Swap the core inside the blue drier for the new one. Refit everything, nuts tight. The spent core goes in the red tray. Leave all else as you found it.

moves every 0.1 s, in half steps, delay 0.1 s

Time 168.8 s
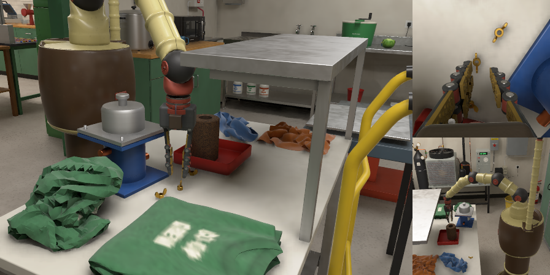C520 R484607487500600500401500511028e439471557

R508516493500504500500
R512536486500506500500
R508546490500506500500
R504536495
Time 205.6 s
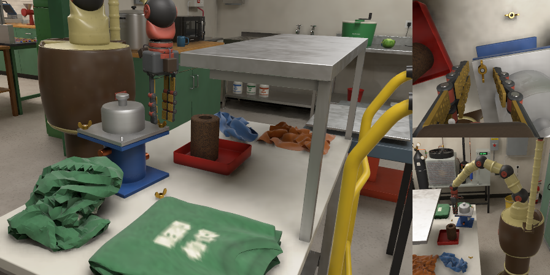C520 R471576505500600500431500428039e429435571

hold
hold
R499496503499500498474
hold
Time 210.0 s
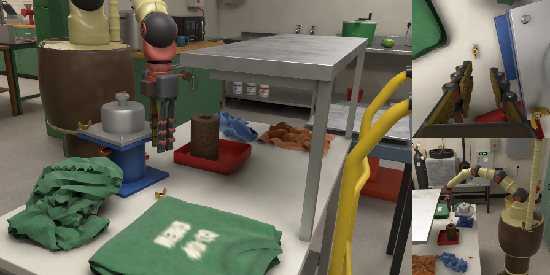C520 R473587476499600502432498573029e431461555

R499574491
R501550497
R501522502
hold
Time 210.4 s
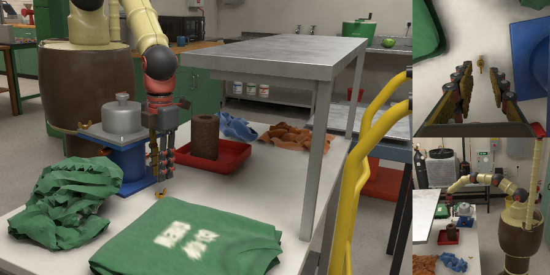C520 R473603473499600502429498570029e432476551

hold
hold
R499526503499498498500
R499550503499496498500
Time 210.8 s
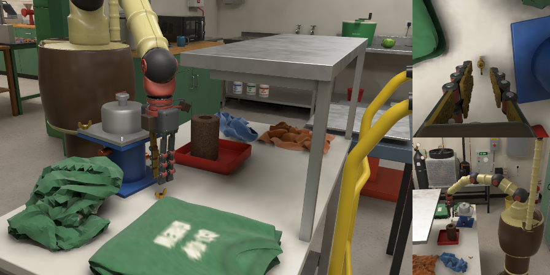C520 R473605473500600501429499570029e432476551

R497560506
R499544503
R499524505
R499506505
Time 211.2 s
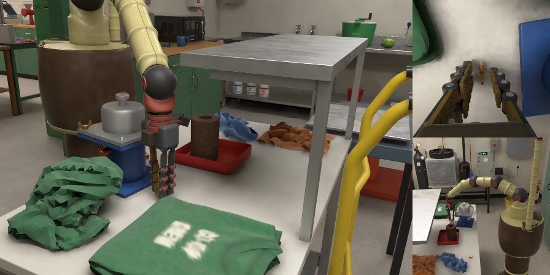C520 R473614473500600501428500569029e432485549

hold
R499496503498500501472
hold
R499498503500500500500
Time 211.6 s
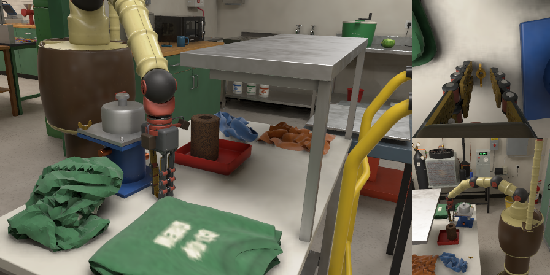C520 R473617473500600500428500569029e432486550

hold
hold
hold
hold
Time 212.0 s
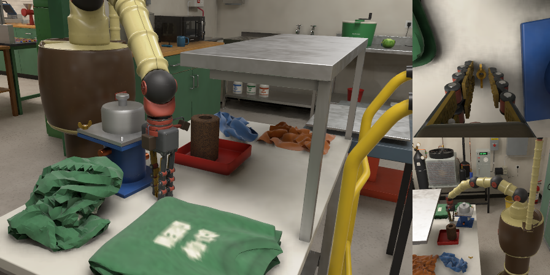C520 R473617473500600500428500569021e432486549

hold
hold
hold
hold
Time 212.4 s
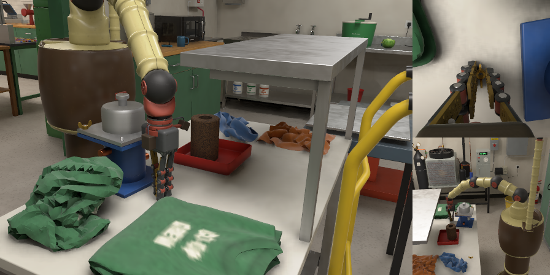C520 R473617473500600500428500569014e432486549

hold
R499470503500482500500
R499444503500458500500
R501422502500428500500
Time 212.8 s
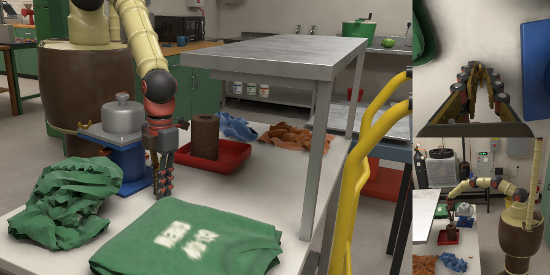C520 R473617473500600500427500568014e432485550

R499418505500404500500
R499414503500392500500
R498414504501390502500
R493418504503388501500
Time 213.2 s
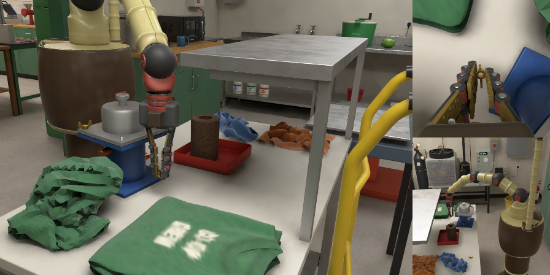C520 R473600473501600499400501509014e431471552

R490420506503388501500
R476422507500390500500
R464426510500390500500
R452434512501388502500
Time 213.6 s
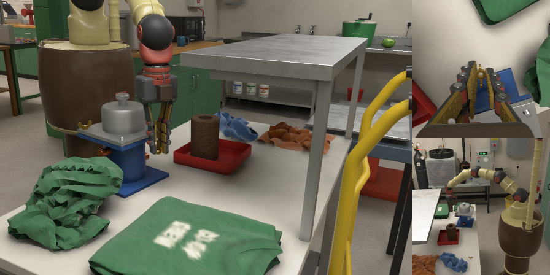C520 R471584473500600500425500434014e429459554

R443442513501390502500
R438454513501394502500
R438462513503402501500
R449472512503422501500
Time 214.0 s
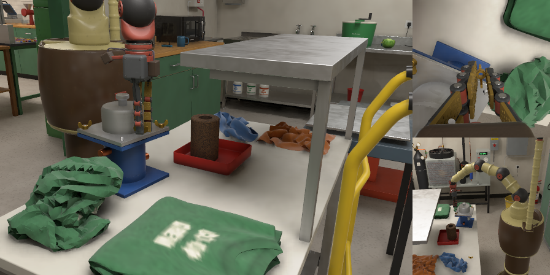C520 R460572475500600499493499400014e422446557

R466478509500444500500
R483488507500470500500
R496492505
hold
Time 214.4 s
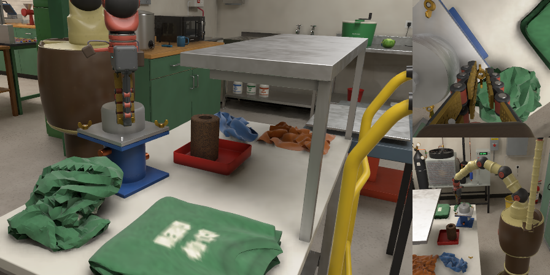C520 R452568477501600500535500406014e418441559

hold
R488512495
R478526490
R480530493
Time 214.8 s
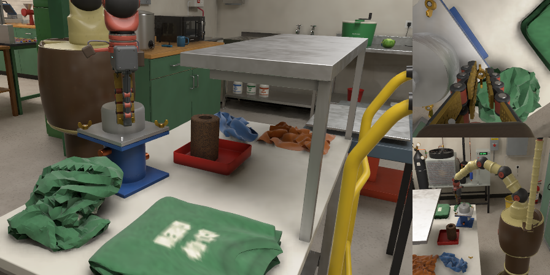C520 R451569476500600500536500407014e417442558

R492518498498500501500
R499510503
R501508506
R500506504
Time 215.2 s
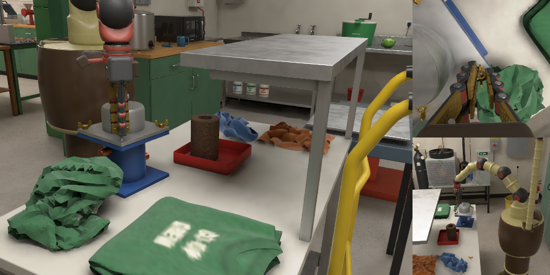C520 R449574475500600500536500407014e417445556

R499504503
hold
R499498503
R499496503
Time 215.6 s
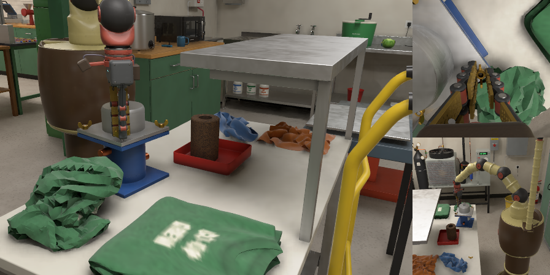C520 R449576475500600500536500407014e417447556

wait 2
R499500503
R499502503
hold
R499500503500506500500
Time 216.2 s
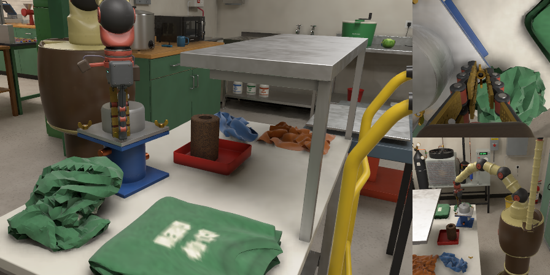C520 R449577475500600500536500407014e417447556

R498500501500540500500
R498500501500578500500
R498500501498598501500
R499500503498604501500
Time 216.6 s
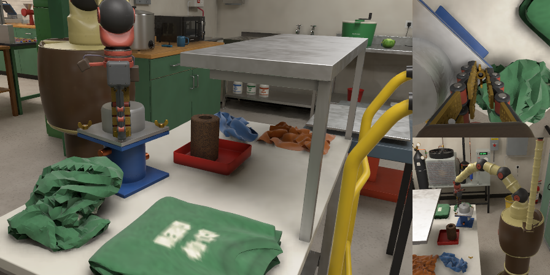C520 R449577475500600501509501400014e417447555

R498500504498604501500
R498500504499604498500
R498500504498604501500
R498500504498604501500
